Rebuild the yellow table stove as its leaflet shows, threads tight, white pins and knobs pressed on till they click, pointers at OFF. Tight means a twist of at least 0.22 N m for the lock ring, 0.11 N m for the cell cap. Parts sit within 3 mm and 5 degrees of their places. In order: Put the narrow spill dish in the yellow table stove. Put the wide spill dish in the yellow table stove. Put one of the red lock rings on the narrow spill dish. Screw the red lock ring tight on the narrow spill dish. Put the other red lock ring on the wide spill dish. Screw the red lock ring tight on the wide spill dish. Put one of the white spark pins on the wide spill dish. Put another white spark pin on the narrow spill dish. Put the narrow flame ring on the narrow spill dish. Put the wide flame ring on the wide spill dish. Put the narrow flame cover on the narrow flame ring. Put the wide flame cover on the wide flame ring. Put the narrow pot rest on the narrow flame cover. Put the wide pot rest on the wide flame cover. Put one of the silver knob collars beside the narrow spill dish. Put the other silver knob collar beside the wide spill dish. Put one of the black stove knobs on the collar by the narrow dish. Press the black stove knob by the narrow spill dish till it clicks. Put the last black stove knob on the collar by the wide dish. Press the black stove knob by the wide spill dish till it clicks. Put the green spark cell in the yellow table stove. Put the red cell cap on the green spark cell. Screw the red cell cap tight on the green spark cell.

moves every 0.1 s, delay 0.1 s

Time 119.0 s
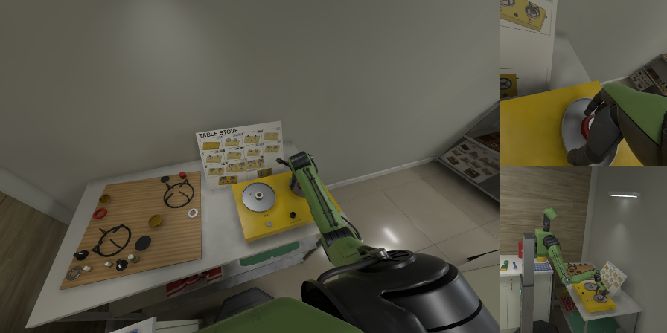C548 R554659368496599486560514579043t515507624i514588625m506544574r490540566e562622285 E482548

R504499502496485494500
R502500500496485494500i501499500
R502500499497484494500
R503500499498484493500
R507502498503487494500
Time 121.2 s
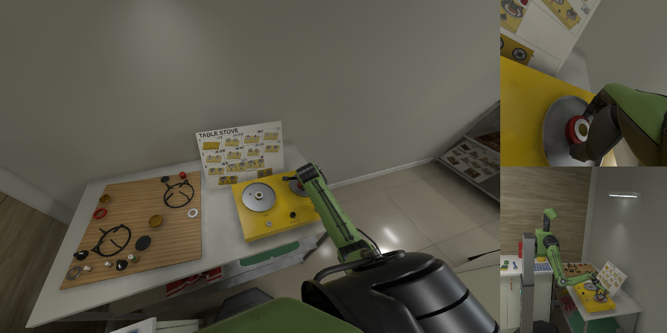C548 R562660368520598497524498597029t516516624i515577625m506544571r490540563e572622276 E482548

R500500499501507504500m500500497
R500500499501510505500m500500497r500501497
R501500499502511506500
R501500499502511506500t504525494m500500497r500501497
R501500499502511506500
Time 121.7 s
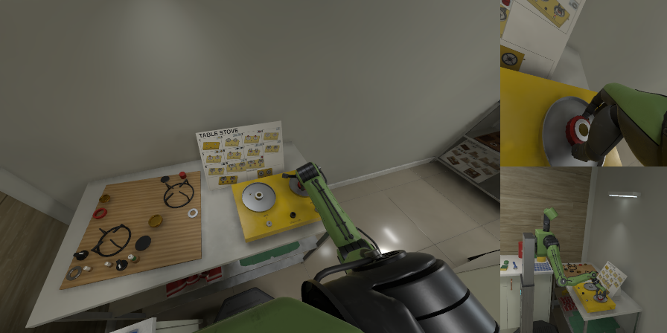C548 R562661368513599497536498593029t512517624i516577625m506544567r490541559e572622276 E482548

R501500499502511506500
R501500498503511506500t507525495m500501498r500501498
R502500498503511506500
R501500498503510505500
R501500498502507504500t509525495m500500499r500501500
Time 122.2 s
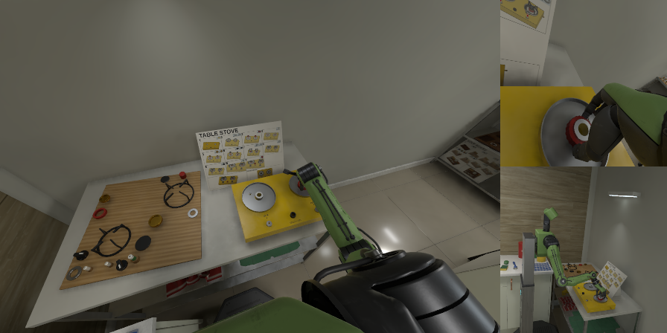C548 R562661368503600500553498585029t511517624i516577625m506545564r490542556e572622276 E482548

hold
R500500499t510525494
hold
Rt509519497i501479496
Rt503506499i500493499
Rt499499500i500501500
Rt500498500i500502500
Rt500497500i500503500
Rt500496500i500503500
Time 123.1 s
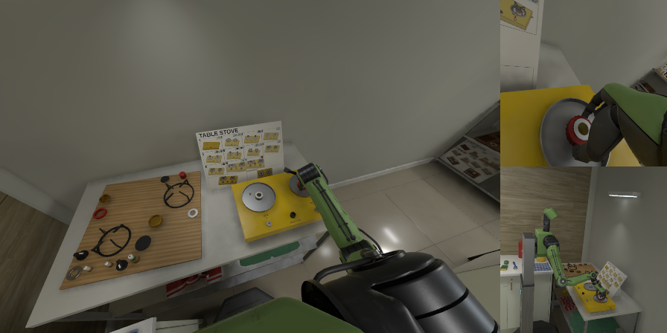C548 R562661367499600502558498582032t511515624i517580626m506545563r490543556e573622276 E482548

Rt502494500i499505500m500499505r500498504
Rt502496500i498505500m500499506r500499505
Rt503498500m500500506r500499505
Rm500500506r500499506
Ri500499500m500500506
Rr500499504
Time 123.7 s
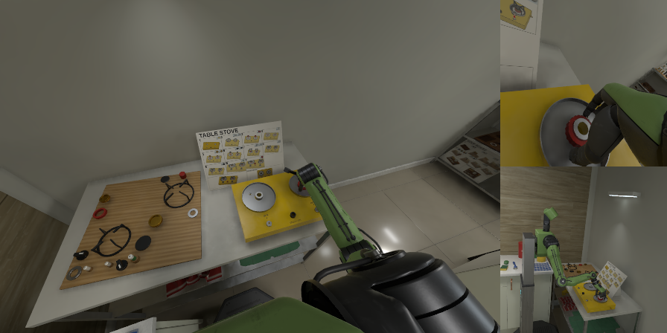C548 R562661367499600502558499582039t514510624i515586626m506544570r490541562e573622276 E482548

hold
hold
R499500500498495497500
R499500501497490495500
R499500501496488493500i500499500
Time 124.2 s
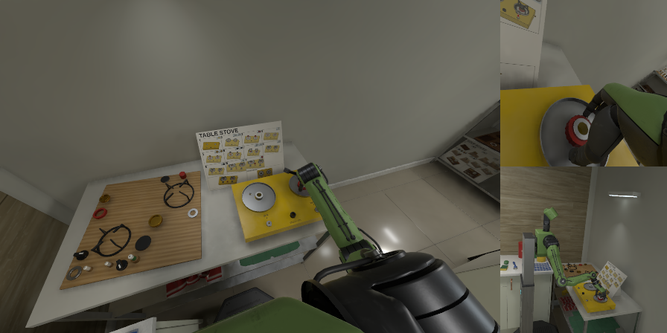C548 R562661367502600501554499584039t514510624i515585626m506544574r490540566e573622276 E482548

R499499501496487493500i500498500
R498499500497487493500
R498500500497486493500
R498500500497486493500
R498500500498487493500
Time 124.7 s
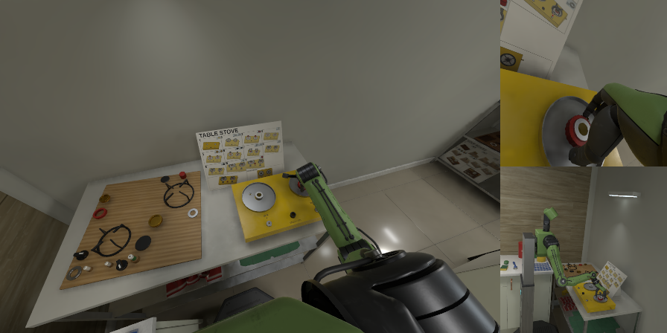C548 R562661368515599496533498595038t514510624i515583626m506544574r490540566e572622276 E482548

R499500500499492496500
R500501500500497498500
R500500500
R500500500500500500500
Rt501504501i500496500
Rt501512501i500489500
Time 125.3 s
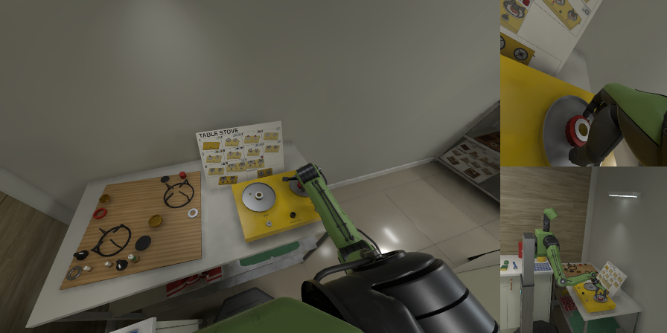C548 R562660368521598497523498597038t514510624i515583626m506544574r490540566e572622276 E482548

Rt501506500i500495500
Rt500501500i500500499
Rt501506499i501490499m500500499r500500499
Rt501517497i502480496m500500497r500500497
Rt502525495i503473494
R500500499500504502500m500500497r500500497
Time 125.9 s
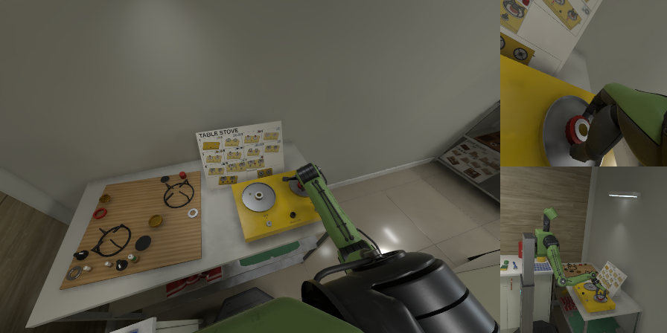C548 R562661368521598497523498597030t515515625i515578625m506544574r490540565e572622276 E482548

R500500499501509505500t502526494i503473493m500500497r500500497
R500499499501511506500m500500497
R501499499502511506500t504526494m500500497r500500497
R501499499502511506500
R501499498502511506500t508526494m500500497r500501497
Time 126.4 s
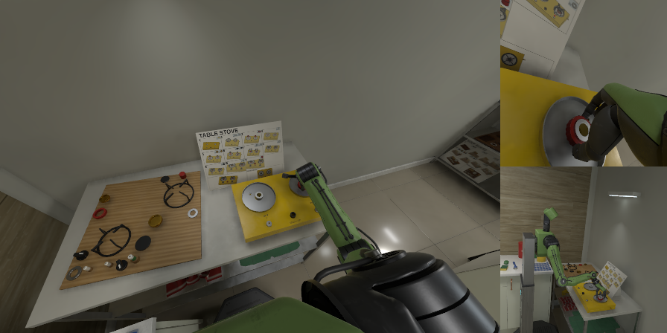C548 R562661368513599497536498593028t511517624i517577625m506544568r490540560e572622276 E482548

R502500498502511506500
R502499498503512506500t511526494m500500497r500501498
R502499498503512506500
R501500498503511506500t512526494m500501498r500501499
R501500498502508504500
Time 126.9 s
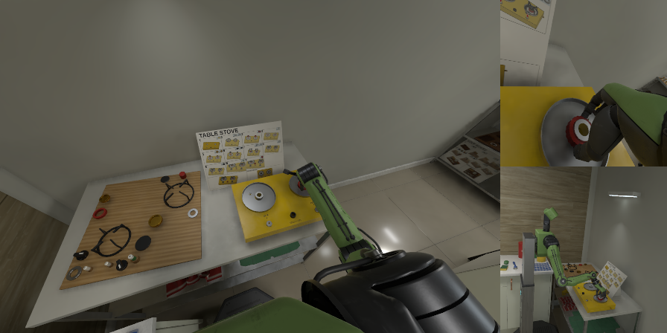C548 R562661368503600501552498585028t509517624i518577625m506544564r490542557e572622276 E482548

Rt514526494m500501499r500501499
hold
Rt516526494
Rt513520496i500478495
Rt504507499i499493499
Rt499499500i500501500
Rt500498500i500502500
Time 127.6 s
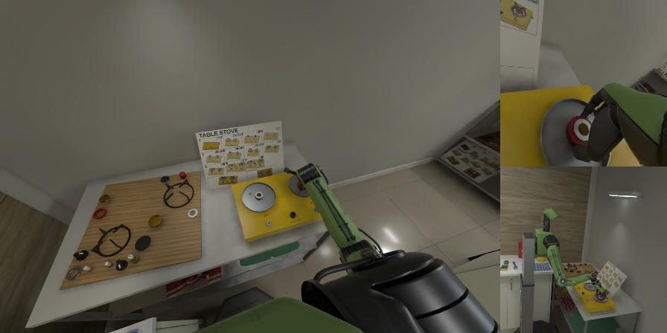C548 R562661368499600503557498582029t509517624i518577626m506545563r490543556e573622276 E482548

Rt500497500i500503500
Rt500496500i500503500
Rt503494500i498505500m500499505r500498505
Rt505496500i498505500m500500506r500497506
Ri497504500m500500506r500498508
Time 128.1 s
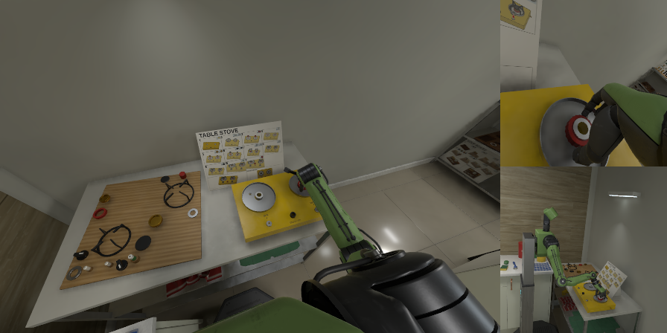C548 R562661367499600502558499581037t510511624i518584626m506544565r490542558e573622276 E482548

Rt503500501i497502500m500500506
Rt502500501i498498500m500499505r500500504
Ri500497500m500499504
hold
Ri501498500
Ri500499500
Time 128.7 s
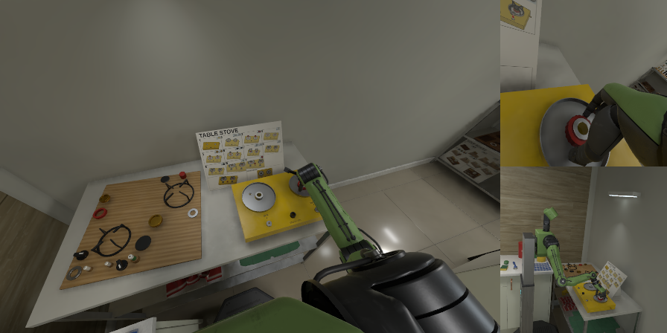C548 R562661367499600502558499581038t514510625i515583626m506544574r490540566e573622276 E482548

R500499500t501498500i500502500
R500493500499501500500
R500486500499503499500
R499480500499504499500
R499479500498504500500
R499486501499503500500
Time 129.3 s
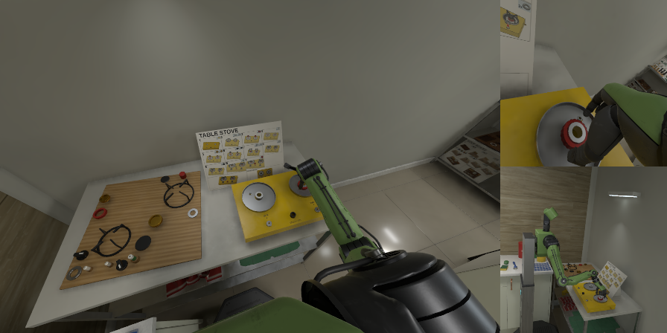C548 R562655367500600501562499579041t515509625i515585626m506544574r490540566e573621278 E482548

R500494500
hold
hold
R497500493
R494500486499499500500
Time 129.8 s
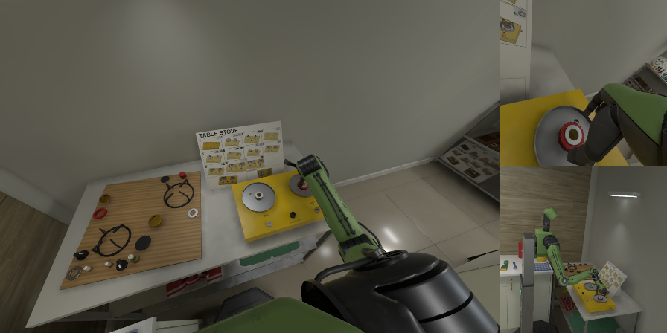C548 R562652367500600500563500578041t515509625i515585626m506544574r490540566e573620280 E482548

R493500482499498500500
R493500482500497500500
R495501488500498500500
hold
hold
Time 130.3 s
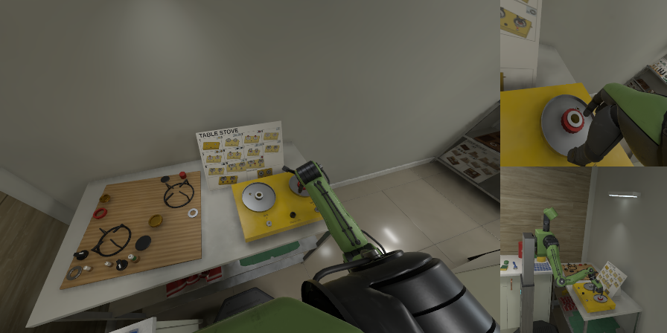C548 R559652360500600500561500579041t515509625i515585626m506544574r490540566e575622274 E482548

hold
hold
R500499500
hold
hold
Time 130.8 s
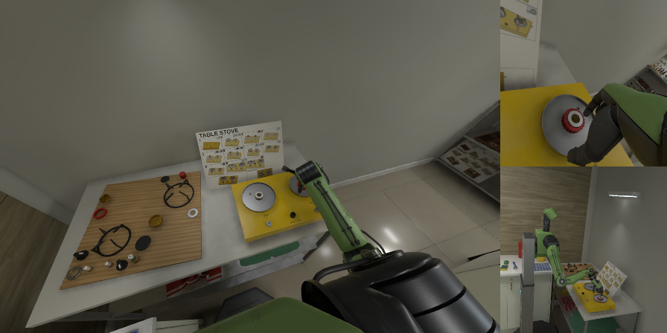C548 R559652360500600500561500579041t515509625i515585626m506544574r490540566e574622274 E482548

hold
B500500501
R500499500 B500500506
B500500514
B500500523
R499500501 B500500531
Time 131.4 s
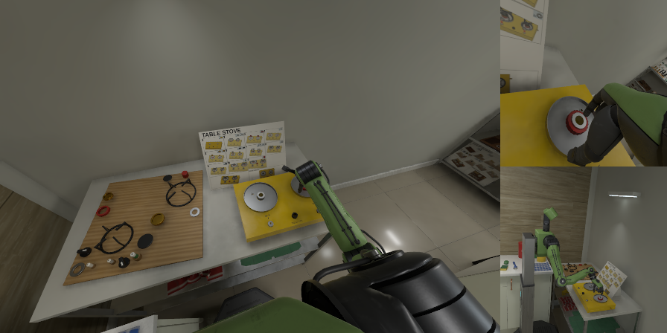C548 R559652360500600500561500579041t515509625i515585626m506544574r490540566e575622274 E482548

B500500539
R499500500 B500500546
B500500552
B500500559
R499500500 B500500564
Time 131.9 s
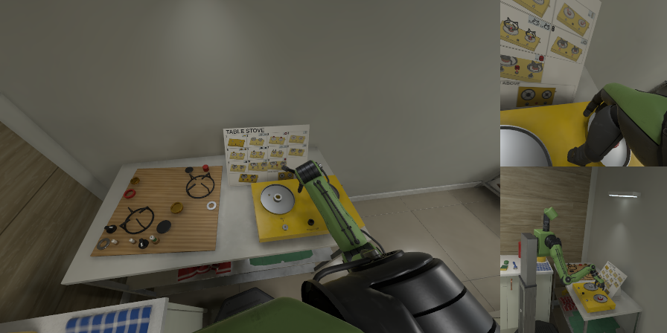C548 R559652360500600500561500579041t515509625i515585626m506544574r490540566e575622273 E482548

B500500569
B500500574
B500500578
B500500582
B500500585
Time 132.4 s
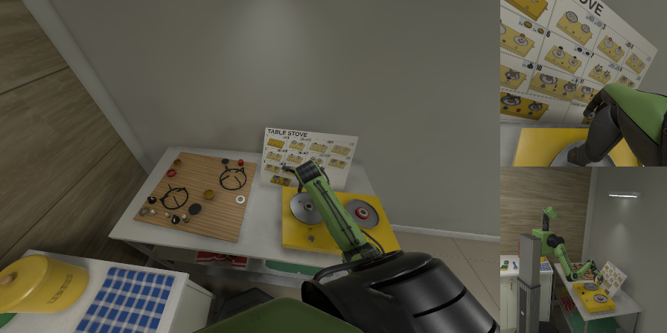C548 R559652360500600500561500579041t515509625i515585626m506544574r490540566e576622272 E482548

R499500500 B500500587
B500500588
B500500588
B500500588
B500500588
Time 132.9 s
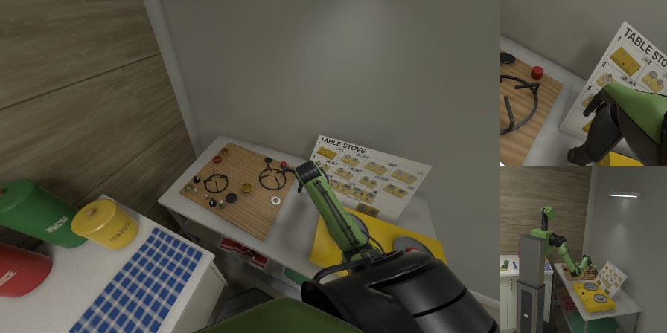C548 R559652360500600500561500579041t515509625i515585626m506544574r490540566e574622274 E482548

B500500587
B500500584
B500500581
B500500577
B500500573
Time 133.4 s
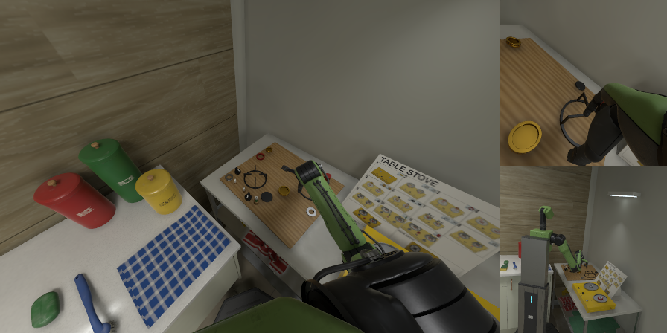C548 R559652360500600500561500579041t515509625i515585626m506544574r490540566e574622274 E482548

B500500567
B500500562
B500500555
B500500549
B500500542
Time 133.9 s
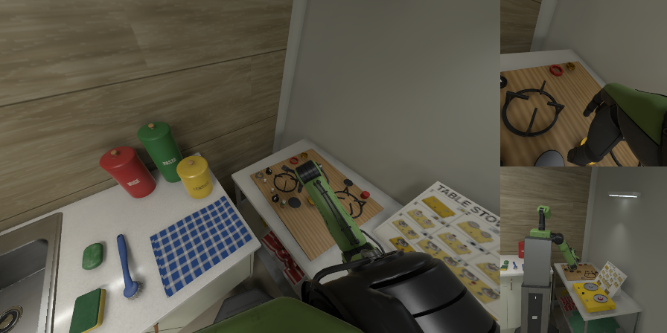C548 R559652360500600500561500579041t515509625i515585626m506544574r490540566e575622273 E482548

R501500500 B500500536
B500500528
B500500520
R500500499 B500500511
hold
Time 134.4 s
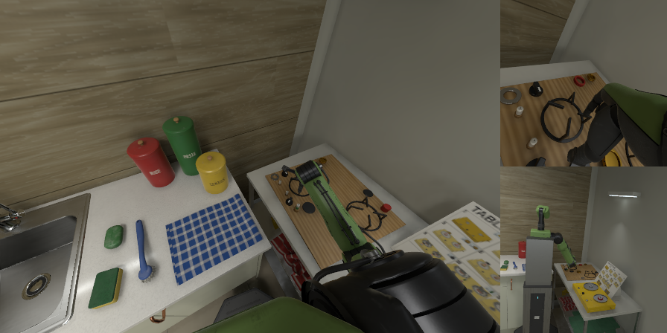C548 R559652360500600500561500579041t515509625i515585626m506544574r490540566e574622274 E482548

hold
R505495508500503500500 B500500500
R510490518500506500500
R515485528500509500500
R519482534500509500500
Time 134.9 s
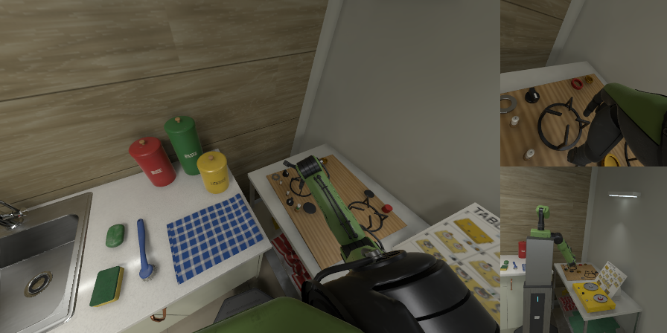C548 R562650365500600500565500576041t515509625i515585626m506544574r490540566e574621278 E482548

R523478539500509500500
R525476542500507500500
R526475543500504500500
R526475543
R526475542501499500500
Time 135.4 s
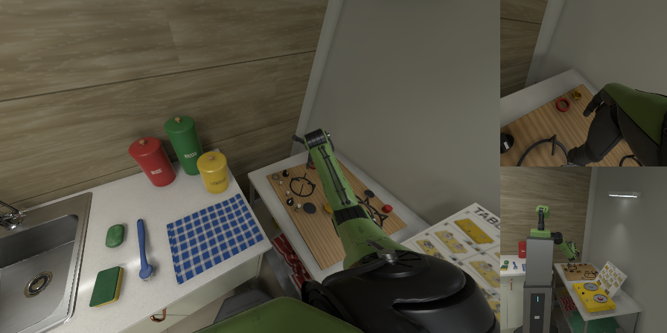C548 R573638386500600499574501567041t515509625i515585626m506544574r490540566e570611297 E482548

R525476540501497500500
R523479536501495500500
R520482533501494500500
R517484528501494499500
R514487523501494499500
